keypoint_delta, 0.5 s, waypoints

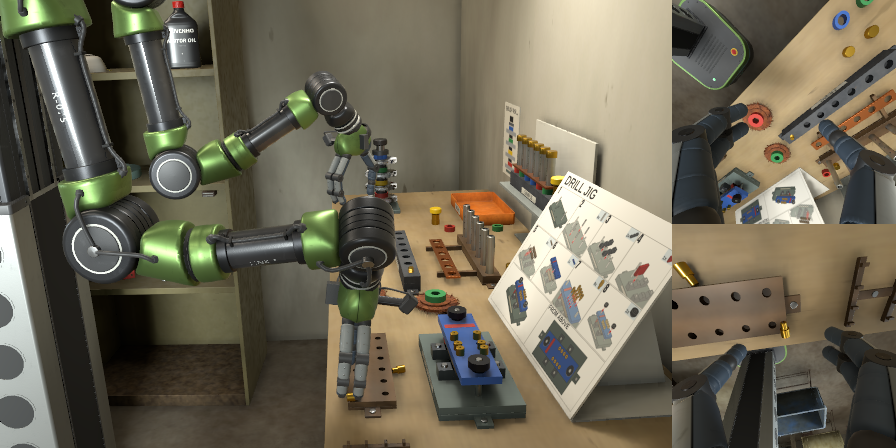R 1 469 811, -13 99 -8, -1 -8 -100, 85, tips 0 -51 146, 12 52 147, -12 51 147. L 28 330 1336, 0 100 0, 75 0 66, 78, tips 0 48 146, 12 -47 147, -12 -47 147. Base. Camera 531, -1 29 96, 100 4 0

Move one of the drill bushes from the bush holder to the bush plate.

R549485556535498372597465485t500523500i500478500m500477500 L500500500502500503496500497t500500500m500500500 B500500500
